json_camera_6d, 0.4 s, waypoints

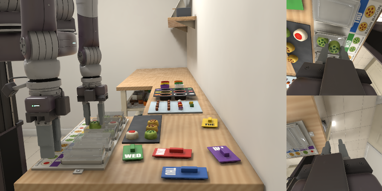R -201 117 632, 4 98 19, -9 19 -98, 28. L -167 87 1000, 5 98 18, -99 3 10, 38. Base. Camera 330, -4 -98 -18
{"right": {"position": [-0.201, 0.117, 0.632], "rotation": [0.996, -0.023, -0.091, -0.085, 0.188, -0.978], "gripper": 0.028}, "left": {"position": [-0.167, 0.087, 1.000], "rotation": [-0.090, 0.181, -0.979, -0.995, 0.033, 0.097], "gripper": 0.038}, "base": [0.000, 0.000, 0.000]}

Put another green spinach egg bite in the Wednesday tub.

{"right": {"position": [-0.200, 0.117, 0.632], "rotation": [0.996, -0.023, -0.091, -0.085, 0.189, -0.978], "gripper": 0.028}, "left": {"position": [-0.168, 0.108, 1.004], "rotation": [-0.090, 0.180, -0.979, -0.995, 0.034, 0.098], "gripper": 0.035}, "base": [0.000, 0.000, 0.000]}
